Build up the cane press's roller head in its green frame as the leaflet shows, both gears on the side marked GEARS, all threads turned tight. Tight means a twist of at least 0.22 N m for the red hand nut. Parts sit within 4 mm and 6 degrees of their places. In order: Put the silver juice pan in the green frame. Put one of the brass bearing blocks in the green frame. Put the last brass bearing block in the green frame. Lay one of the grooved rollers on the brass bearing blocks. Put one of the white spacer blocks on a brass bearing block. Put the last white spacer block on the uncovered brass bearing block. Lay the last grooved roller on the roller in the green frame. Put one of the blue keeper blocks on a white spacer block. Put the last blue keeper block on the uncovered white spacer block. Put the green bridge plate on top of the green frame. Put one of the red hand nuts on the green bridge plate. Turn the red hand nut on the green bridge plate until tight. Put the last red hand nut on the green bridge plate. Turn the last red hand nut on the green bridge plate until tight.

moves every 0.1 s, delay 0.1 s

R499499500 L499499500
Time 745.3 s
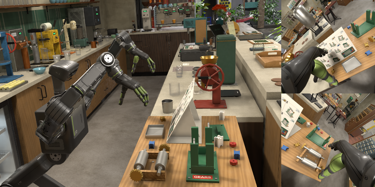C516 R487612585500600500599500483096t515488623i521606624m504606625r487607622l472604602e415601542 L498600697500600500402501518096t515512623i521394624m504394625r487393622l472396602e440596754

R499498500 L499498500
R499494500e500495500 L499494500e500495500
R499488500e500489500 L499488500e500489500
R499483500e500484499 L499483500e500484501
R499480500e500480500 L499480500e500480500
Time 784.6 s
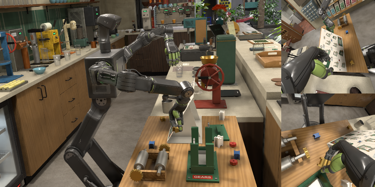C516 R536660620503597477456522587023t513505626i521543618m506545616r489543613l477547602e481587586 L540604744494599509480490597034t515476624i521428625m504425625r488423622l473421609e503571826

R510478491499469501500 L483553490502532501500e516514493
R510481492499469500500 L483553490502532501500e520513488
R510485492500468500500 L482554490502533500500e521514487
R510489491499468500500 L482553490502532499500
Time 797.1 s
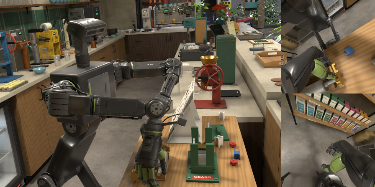C516 R507641473521596516448525419044t515517624i521576626m504576625r488577622l473578609e435576490 L505672611523597505596478484024t514495626i520457619m504455617r489456613l477453603e539593668

hold
hold
hold
hold
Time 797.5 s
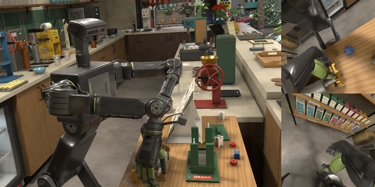C516 R508640475521596516448525418044t515517624i521576626m504576625r488577622l473578609e435576490 L506672612523597504596478485024t514495626i520457619m504455617r489456613l477453603e539593668

hold
hold
hold
L507493494500494500500
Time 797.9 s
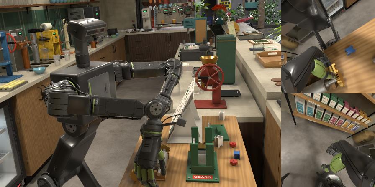C516 R508641474521596516448525419044t515517624i521576626m504576625r488577622l473578609e435576490 L505672611523597504596478485024t514495626i520457619m504455617r489456613l477453603e539593667

L515487485500487500500
L526480473500479499500
Re502500501 L534474465500472499500e501489489
L539470460500469500500e501487486
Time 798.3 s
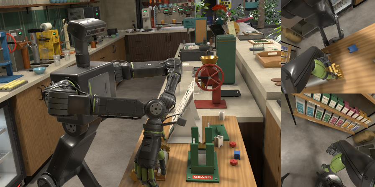C516 R508641474521596516448525418044t515517624i521576626m504576625r488577622l473578609e435576490 L512667605522597509597478502024t514495626i520457619m504455617r489456613l477453603e539592666

L540469459499468500500e501489482
Re502501500 L541469459499467499500e499488480
R499499501 L541470460500467499500e499487477
L540470461500467499500e498488475
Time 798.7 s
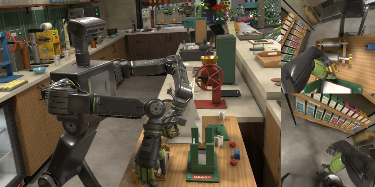C516 R508641474521596516448525418044t515517624i521576626m504576625r488577622l473578609e435576490 L531653584514597519582478552024t514495626i520457619m504455617r489456613l477453603e539585657

L540470460500468499500e497489470
L540477460500468499500e496494465
L540486461500468499500e494497462
L539499463499469498500e493504462
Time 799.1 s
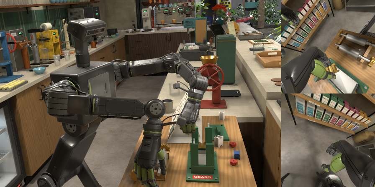C516 R508641474521596516448525418044t515517624i521576626m504576625r488577622l473578609e434576490 L545643569505597524554478581024t514495626i520457619m504455617r489456613l477453603e538582647

L534510468499473498500e492511463
L520520481500483499500e494516472
L507523494e496514487
L500516502500499499500
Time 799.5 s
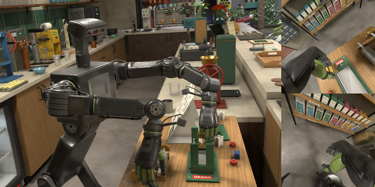C516 R508641473521596516448525419044t515517624i521576626m504576625r488577622l473578609e434576490 L558646554496597523519478596024t514495626i520457619m504455617r489456613l477453603e534585633

hold
hold
hold
L499499501
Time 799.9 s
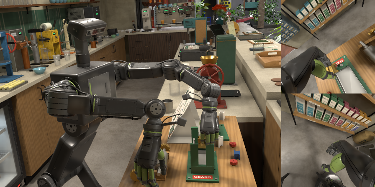C516 R508641474521596516448525418044t515517624i521576626m504576625r488577622l473578609e434576490 L559650554496597523518478596024t514495626i520457619m504455617r489456613l477453603e535587633

L498501502499499500500
L497503503499498501500
L497504504499498502500
L498504503
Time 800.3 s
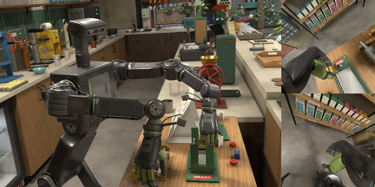C516 R508641474521596516448525419044t515517624i521576626m504576625r488577622l473578609e434576490 L558651554495597523517479596024t514495626i520457619m504455617r489456613l477453603e535587634

L499504502
L499504501
hold
hold
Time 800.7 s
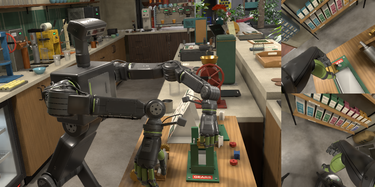C516 R508641474521596516448525418044t515517624i521576626m504576625r488577622l473578609e434576490 L558654555493597522516479596024t514495626i520457619m504455617r489456613l477453603e535589634

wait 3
L499498502
hold
hold
L499509502
L499520502
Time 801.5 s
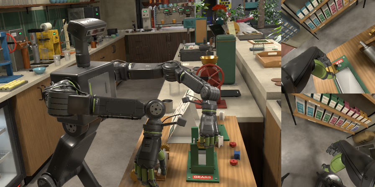C516 R508641474521596516448525419044t515517624i521576626m504576625r488577622l473578609e434576490 L558654555494597522516479596024t514495626i520457619m504455617r489456613l477453603e535589634

L498532502
L499537501
L499539501
L499535502e494521489
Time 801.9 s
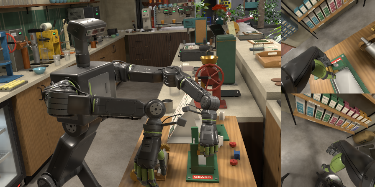C516 R508641474521596516448525419044t515517624i521576626m504576625r488577622l473578609e434576490 L558667555493597522516479596023t514495626i520457619m504455617r489456613l477453603e534597632

L499525502
L499514502
L499505502
hold
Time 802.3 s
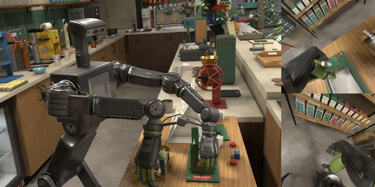C516 R508641474521596516448525419044t515517624i521576626m504576625r488577622l473578609e434576490 L558679555494597522516479596023t514495626i520457619m504455617r489456613l477453603e533604630

hold
Lt501500500i501490505m500490507r499478509l495479506
L499498501t502487501i501495503m500493506r499490509l495491506
L499489501t502476499i500502499m500496504r500496506l496498504
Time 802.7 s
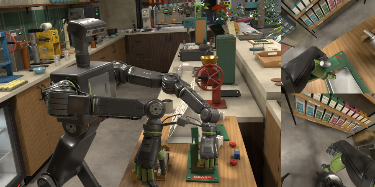C516 R508641474521596516448525419044t515517624i521576626m504576625r488577622l473578609e434576490 L558679555494597522516479596028t515494626i520452622m504450622r487442621l473440609e533604630

L499477501i500505497r500506501
L499461500t501482499i500505497
L499451501t501480493i501497503m500499502r499496501l499498501
L499446501t499501498i501475506m500481503r500482500l500486500e503470505
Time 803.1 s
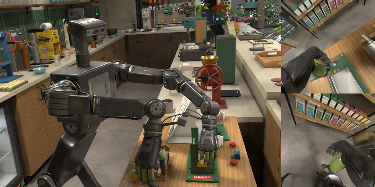C516 R508641474521596516448525419044t515517624i521576626m504576625r488577622l473578609e434576490 L558667555494597522516479596004t516473626i520456619m504451622r487448622l472446609e534599632

L499448502t498512500i500474505m500475503r500476500l500478500e501470501
L500458502t498516502i500478502r501483499
L499473502i500487500m500489500r500491500l501489500
L499485502t500504500r500497500l501495499
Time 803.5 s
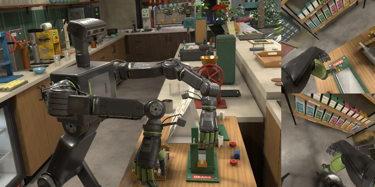C516 R508641474521596516448525419044t515517624i521576626m504576625r488577622l473578609e434576490 L558648555494597522516479596038t515480625i521429625m504427625r488425622l472425610e535587634

Lm500498500
hold
L499499501l500499500
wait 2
B501503500
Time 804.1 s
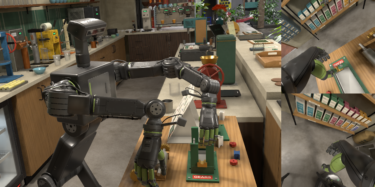C516 R508641474521596516448525418044t515517624i521576626m504576625r488577622l473578609e434576490 L558646555494597522516479596044t515483624i521424625m504424625r487423622l472421609e535585635

B502510500
B504521500
B507532500
B510542501
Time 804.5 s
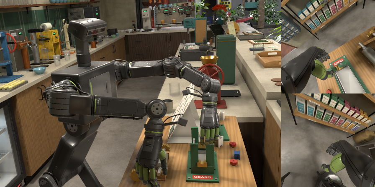C516 R510641476522596516448526419044t515517624i521576626m504576625r488577622l473578609e437576493 L560646557494597523517479596044t515483624i521424625m504424625r487423622l472421609e538585638

B512550501
B513557501
B513561501
B514563501
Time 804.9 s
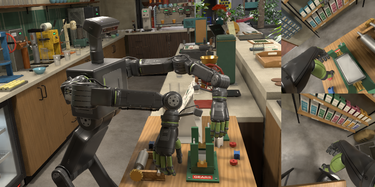C516 R525641493521596516448525418044t515517624i521576626m504576625r488577622l473578609e452576510 L575646575493597522516479596044t515483624i521424625m504424625r487423622l472421609e552585655

B515564501
B514563501
B513560501
B512555501
